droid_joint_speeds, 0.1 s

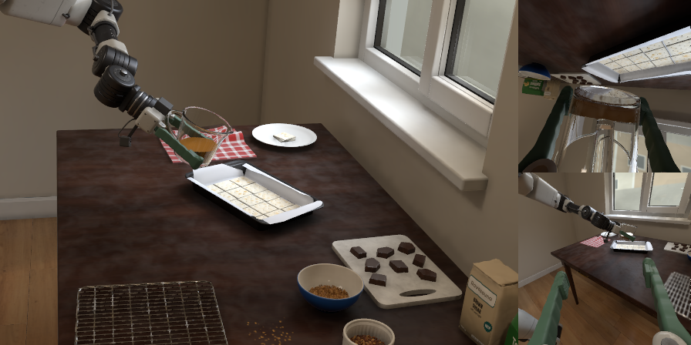R joints 48 52 -28 130 -43 16 -131, 422 -83 292, 7 98 -17, 99 -5 11, 124. L joints 59 70 -55 120 -8 -65 -84, 624 489 158, 78 31 -54, -36 93 0, 105. Torso joints 425. Camera 1495 -806 794, -44 80 -40, 86 51 6

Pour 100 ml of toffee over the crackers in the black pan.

[-0.04, 0.00, -0.02, -0.03, 0.01, 0.01, -0.05, 0.00, 0.17, -0.08, 0.30, -0.16, -1.35, 0.18, 0.99, 0.23, 0.017]
